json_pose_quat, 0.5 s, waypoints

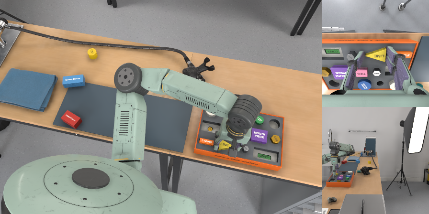R 473 -268 57, 0 0 -100, 2 100 0, 58. Camera 88 -147 1000, 45 12 -89, 22 -98 -2
{"arm": {"position": [0.473, -0.268, 0.057], "rotation": [0.001, 0.008, 1.000, 0.002], "gripper": 0.058}}

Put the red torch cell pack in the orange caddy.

{"arm": {"position": [0.471, -0.258, 0.107], "rotation": [0.000, -0.001, 1.000, 0.001]}}
